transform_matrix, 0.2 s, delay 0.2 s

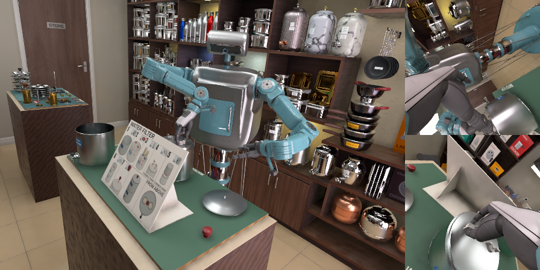R 428 -15 199, 0 1 -100, 94 -35 0, 0, tips 16 46 123, 16 79 125, 7 44 66. L 392 239 195, 14 -92 -37, 99 14 3, 71, tips 16 12 123, 15 -105 124, 6 -44 74. Base. Camera 1392 563 632, -84 -42 -34, -47 88 7
right matrix: 0.350 0.937 -0.001 0.428 0.937 -0.350 0.005 -0.015 0.004 -0.002 -1.000 0.199; gripper: 0.000; thumb: 0.016 0.046 0.123; index: 0.016 0.079 0.125; middle: 0.007 0.044 0.066
left matrix: -0.024 0.990 0.138 0.392 0.375 0.137 -0.917 0.239 -0.927 0.030 -0.374 0.195; gripper: 0.071; thumb: 0.016 0.012 0.123; index: 0.015 -0.105 0.124; middle: 0.006 -0.044 0.074
base: 0.000 0.000 0.000

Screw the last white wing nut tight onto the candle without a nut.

right matrix: 0.350 0.937 0.000 0.434 0.937 -0.350 0.005 -0.018 0.005 -0.001 -1.000 0.200; thumb: 0.017 0.059 0.118; index: 0.016 0.066 0.124; middle: 0.007 0.044 0.063
left thumb: 0.015 0.011 0.123
